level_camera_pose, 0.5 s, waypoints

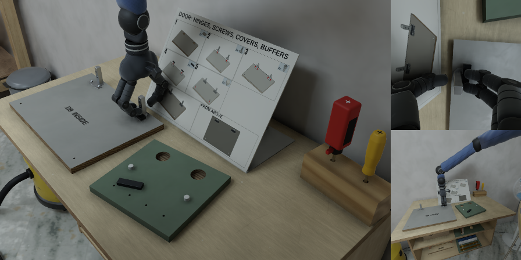R -155 626 970, 0 100 1, -76 1 -66, 30, tips 0 -27 159, 15 26 161, -15 25 160. Base. Camera 662, -1 59 81, 100 1 0
R461657492500600501424501434030t500500500i500500500m500500500 B500500500

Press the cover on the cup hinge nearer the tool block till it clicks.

R461661492500600500424500435031m500501501
